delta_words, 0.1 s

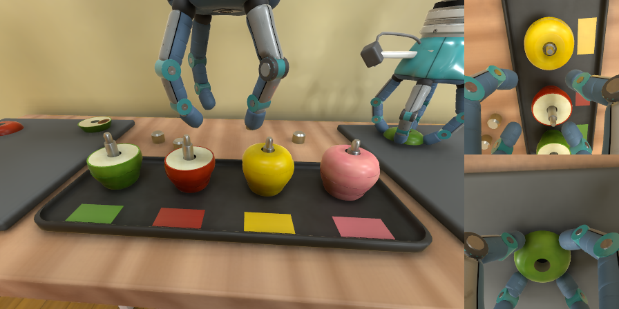R 271 125 289, 0 100 -2, 74 1 67, 43, tips 0 -28 123, 29 0 123, 0 29 123, -28 0 123. L -4 57 193, 2 100 -1, 60 -2 -80, 58, tips 0 36 124, 36 0 124, 0 -36 123, -36 0 123. Base. Head -2 30. Camera 154, 0 50 86, 100 0 0

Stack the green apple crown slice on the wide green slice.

R left 18 up 22 near 4 close 15t500504499i493500498m500493498r507500498 L left 52 up 1 away 17 tipleft 1 open 1t500501500i501500500m500500500r499500500 E501500
